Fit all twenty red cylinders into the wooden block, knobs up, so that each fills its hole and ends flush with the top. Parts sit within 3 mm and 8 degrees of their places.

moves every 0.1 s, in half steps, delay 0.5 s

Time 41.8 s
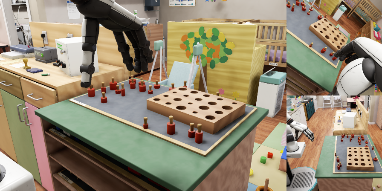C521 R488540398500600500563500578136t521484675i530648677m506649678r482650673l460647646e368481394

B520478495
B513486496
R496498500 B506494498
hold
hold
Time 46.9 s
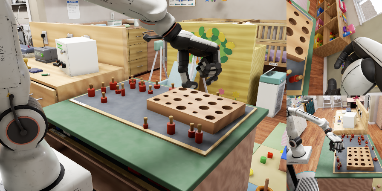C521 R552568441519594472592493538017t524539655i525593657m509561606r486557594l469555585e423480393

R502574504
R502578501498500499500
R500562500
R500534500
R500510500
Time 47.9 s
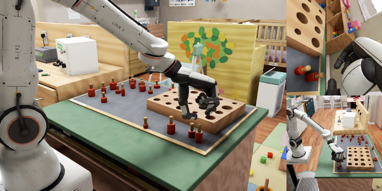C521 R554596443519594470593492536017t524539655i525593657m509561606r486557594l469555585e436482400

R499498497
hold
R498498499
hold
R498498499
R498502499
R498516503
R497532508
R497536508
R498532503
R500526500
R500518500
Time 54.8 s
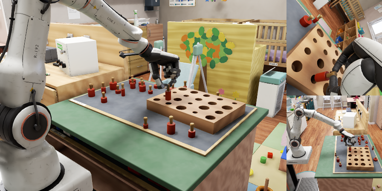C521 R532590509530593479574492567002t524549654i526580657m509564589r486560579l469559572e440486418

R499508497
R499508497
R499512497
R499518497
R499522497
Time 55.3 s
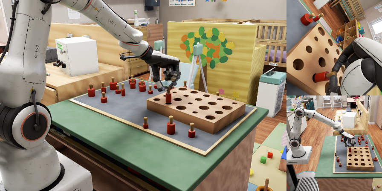C521 R533593508530593479574492567002t524549654i526580657m509564589r486560579l469559572e441486419

R498524499t502507498r500501500
R498524499
R498524499
R499520497
R499514497
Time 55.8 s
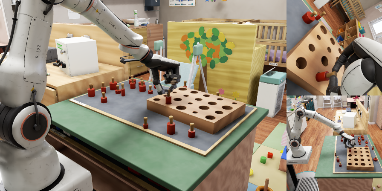C521 R533597508530593479574492567002t524549654i526580657m509564589r486560579l469559572e442487420

R501504498
hold
hold
hold
R499498497t501503498i501496498
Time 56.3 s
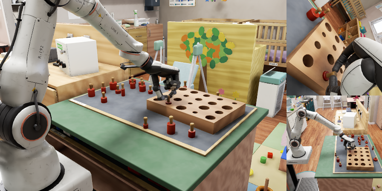C521 R532603508530593479574492567002t525549655i526580657m509564589r486561580l469559572e444488423

R499500497t500499500i500499500
Ri500501500
Rt500499500i500502500
Rt500498500i500503500
R499496497t500497500i500503500
R499478497t500492500i499510499m500498506r500500504l501498503
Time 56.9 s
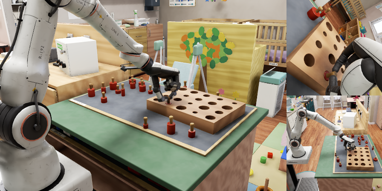C521 R533604508530593479574492567003t525548654i526580657m509564589r486561580l469559572e444488424

R499462490i498511499m500497510r500499506l501497505
R497458460500506500500t500496500m500498512r500495507l501497508
R496470424502514501500m500500509r500497508
R494482404502518501500m500501506r499501505l500500504
R494492397499518502500m500501504r500501505l500500502
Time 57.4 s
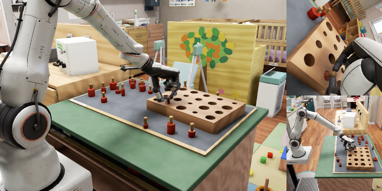C521 R533604508530593479574492567008t525545654i526584657m509564589r486561580l469559573e444488424

R494498397499518502500r500500503l500500503
R494502393499518502500
R495506400497518501500r500499502l501500502
R495510410497516501500
R496516431497514501500
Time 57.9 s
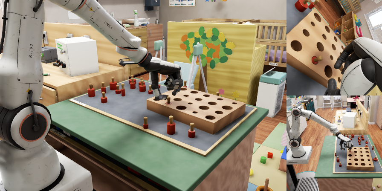C521 R531596492527594478580491559018t524539654i524594656m509562604r486558590l469556581e438484413

R498518458497508501500
R500514481497504501500
R500504493
hold
hold
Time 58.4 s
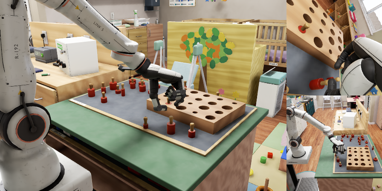C521 R530598465523594474588491546018t524539654i524594656m509562605r486557594l470556584e430481400

R502508501t500503500i500498500
R503518502t500505500i501495500
R503526502
R502526501i501495500
R498520499t500501500i500495500
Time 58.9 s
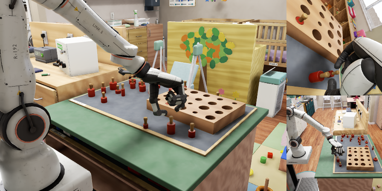C521 R529600461522594472589492544018t525539654i524594656m509562605r486557594l470556584e429481399

R498510499t500501500
R501504498t500502500i500495500
Rt500503500i501495500
Rt500504500i501495500
R498498499t500504500i501495500
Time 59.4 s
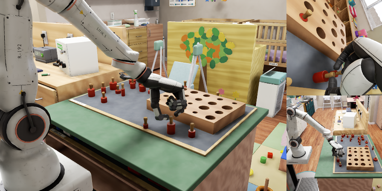C521 R530606462522594472590492544010t525544655i525589656m509562605r486557594l470556584e432481402

Rt499500500i500495500
Rt500501499i500498499r500500499
R500492500t501504497i501496497m500500496r500500496l500500497
R500484500t501508496i501495496l501500496
R499474497t501507497m500500495r500500496
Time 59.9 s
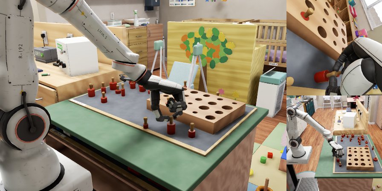C521 R530607462522594472590492544003t525548655i526582657m509562605r486557594l470556584e433481403

R499470497t501508498i501493497m500500495r500500496l501501496
R498480499r500500496
Rm500500496r500500496l501501497
Rm500500496r500501496l500501497
R501498498
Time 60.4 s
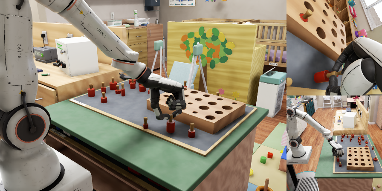C521 R530604462522594472589492544002t525548654i526580656m509562602r486557590l470556581e432481402

Rm500500496r499501496l500501497
R500496500m500500496l500501497
R499482502m500501496r499501497
R498462506
R496442521502496501500m500501498r500502499l500501499
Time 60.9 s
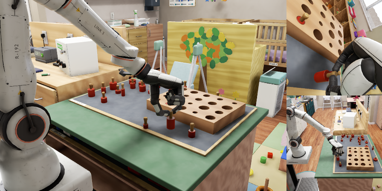C521 R530601462522594472589492544001t525549654i526580656m509562595r487557585l470558576e430481400

R492432540500492500500
R486438564499488502500
R483452584499484502500r499502499
R485470592499484502500
R483484598502482501500
